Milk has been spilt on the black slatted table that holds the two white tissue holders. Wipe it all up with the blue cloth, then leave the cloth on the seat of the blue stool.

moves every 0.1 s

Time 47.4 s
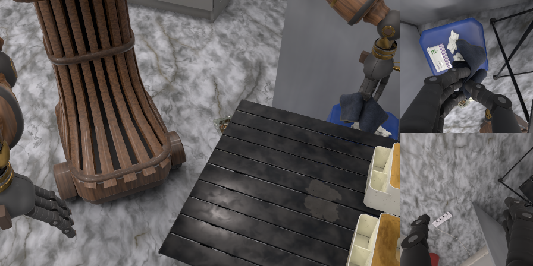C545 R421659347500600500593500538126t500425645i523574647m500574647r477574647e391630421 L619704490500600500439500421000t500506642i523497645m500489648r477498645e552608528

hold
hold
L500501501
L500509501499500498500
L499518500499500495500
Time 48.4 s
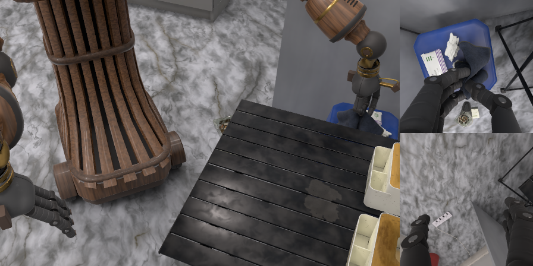C545 R421659347500600500593500538126t500425645i523574647m500574647r477574647e391630421 L619721491516599498440508421000t500506642i523497645m500489648r477498645e546616525

L500525500499500492500
L499523500499500493500
L498519500499500494500
L499510500
L500503500
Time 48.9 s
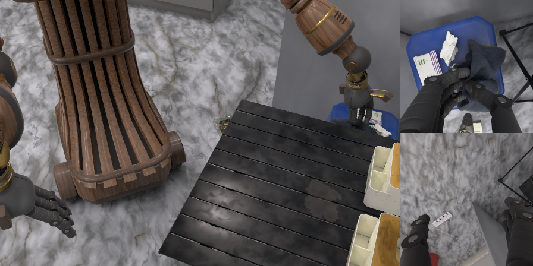C545 R421659347500600500593500538126t500425645i523574647m500574647r477574647e391630421 L619730490526597497441513420000t500506642i523497645m500489648r477498645e542620519

hold
hold
Lt500496499
Lt500505501i500491502m500500499r500491502
Lt500523503i500477503m500483500r500478503
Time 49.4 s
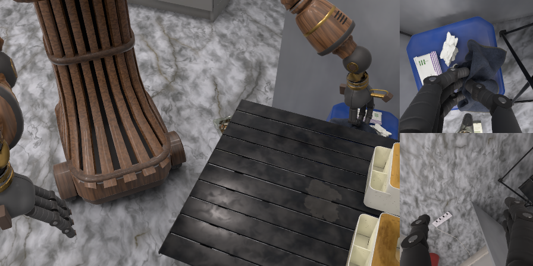C545 R421659347500600500593500538126t500425645i523574647m500574647r477574647e391630421 L619730490526597497441513420002t500508643i523493646m500488648r477494646e542620518

Lt500534502i500472502m500474499r500466501
Lt500531501i500471500m500477499r500474500
Lt500521500m500483499r500481499
Lr500490499
Li500495500
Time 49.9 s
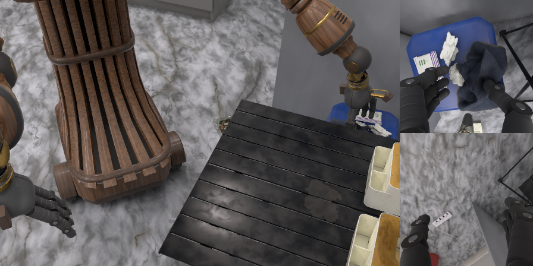C545 R421659347500600500593500538126t500425645i523574647m500574647r477574647e391630421 L619730490525597497441513420062t500541645i523461647m500461647r477461647e542620518

Lr500497500
hold
hold
hold
hold
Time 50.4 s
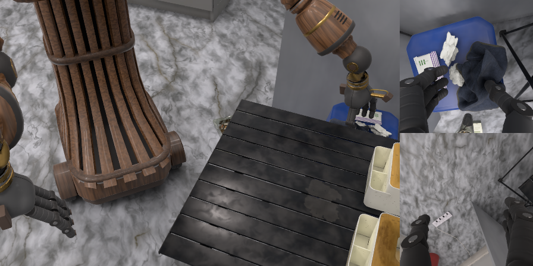C545 R421659347500600500593500538126t500425645i523574647m500574647r477574647e391630421 L619730490525597497441513420064t500542645i523460647m500460647r477460647e542620518

hold
L500499500
L500495500
L500490500
L500488501
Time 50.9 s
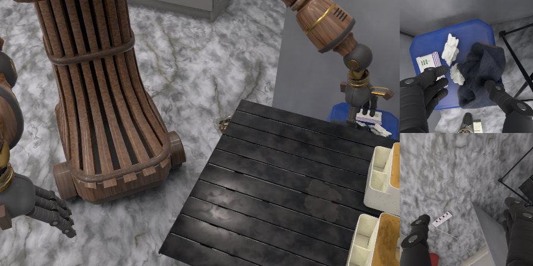C545 R421659347500600500593500538126t500425645i523574647m500574647r477574647e391630421 L619727490526597497441513420064t500542645i523460647m500460647r477460647e542620521

L500487501
L500485500500500502500
L500481500500500504500
L501471500501500507500
L501463500502500510500
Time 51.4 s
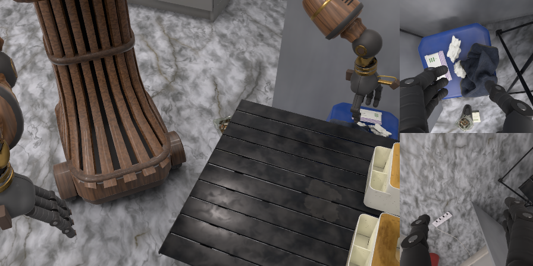C545 R421659347500600500593500538126t500425645i523574647m500574647r477574647e391630421 L619718490520598497440510420064t500542645i523460647m500460647r477460647e545615529

L501458500502500512500
L501458500501500512500
L502466500501500510500
L501476500501500508500
L500487499
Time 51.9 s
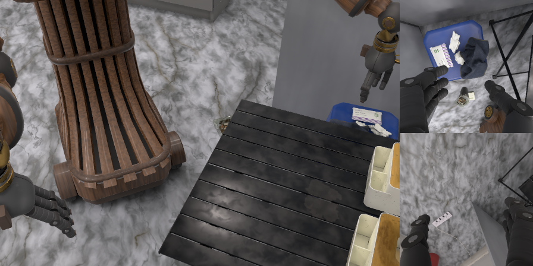C545 R421659347500600500593500538126t500425645i523574647m500574647r477574647e391630421 L619698490501600500439500421064t500542645i523460647m500460647r477460647e553604533

hold
hold
hold
hold
hold
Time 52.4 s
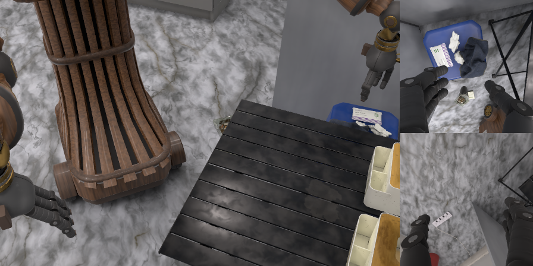C545 R421659347500600500593500538126t500425645i523574647m500574647r477574647e391630421 L619698490500600500439500421064t500542645i523460647m500460647r477460647e553604533

hold
hold
hold
hold
hold
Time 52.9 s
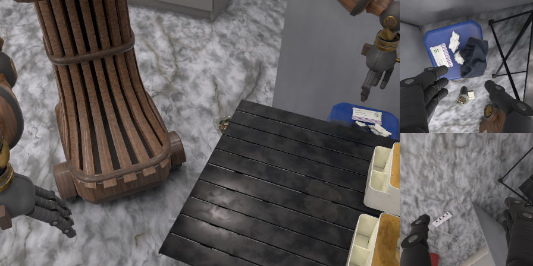C545 R421659347500600500593500538126t500425645i523574647m500574647r477574647e391630421 L619698490500600500439500421064t500542645i523460647m500460647r477460647e553604533

hold
hold
hold
hold
hold
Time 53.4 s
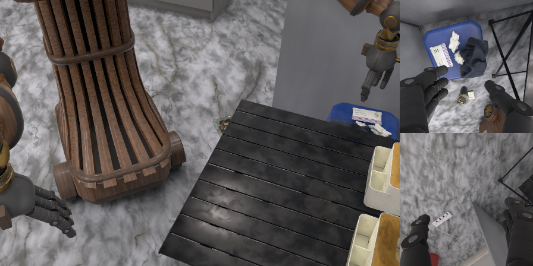C545 R421659347500600500593500538126t500425645i523574647m500574647r477574647e391630421 L619698490500600500439500421064t500542645i523460647m500460647r477460647e553604533

done
